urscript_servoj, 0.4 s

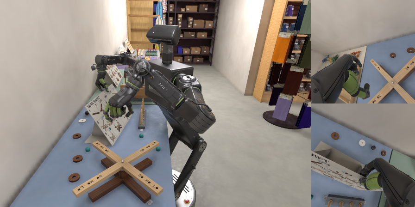R joints 90 95 -79 127 -85 98 -96, 282 -365 251, -36 45 -81, 52 -63 -58, 1, tips 14 39 124, 23 54 125, 6 56 124, -10 43 56, -22 42 51. L joints 80 59 -46 117 70 -102 48, 459 268 375, 0 0 -100, -100 0 0, 38, tips 15 -11 114, 15 -83 115, 6 -43 74, -10 -40 66, -21 -39 59. Torso joints 461. Base. Camera 737 939 772, -51 -75 -42, -83 56 1
servoj([1.5775, 1.6550, -1.3807, 2.2239, -1.4781, 1.7179, -1.6779]) # right
rq_move(253) # right
set_thumb([0.014, 0.039, 0.124]) # right
set_index([0.023, 0.054, 0.125]) # right
set_middle([0.006, 0.056, 0.124]) # right
set_ring([-0.010, 0.043, 0.056]) # right
set_little([-0.022, 0.042, 0.051]) # right
servoj([1.3989, 1.0233, -0.7983, 2.0460, 1.2274, -1.7727, 0.8291]) # left
rq_move(155) # left
set_thumb([0.015, -0.011, 0.114]) # left
set_index([0.015, -0.083, 0.115]) # left
set_middle([0.006, -0.043, 0.074]) # left
set_ring([-0.010, -0.040, 0.066]) # left
set_little([-0.021, -0.039, 0.059]) # left
set_torso([0.461])
set_base([0.000, 0.000, 0.0000])

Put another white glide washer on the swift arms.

servoj([1.5776, 1.6552, -1.3809, 2.2242, -1.4772, 1.7178, -1.6770]) # right
rq_move(123) # right
set_thumb([0.015, 0.013, 0.124]) # right
set_index([0.023, 0.079, 0.126]) # right
set_middle([0.006, 0.079, 0.125]) # right
set_ring([-0.010, 0.041, 0.062]) # right
set_little([-0.022, 0.041, 0.055]) # right
rq_move(154) # left
set_middle([0.006, -0.043, 0.073]) # left
set_base([0.000, 0.000, 0.0001])
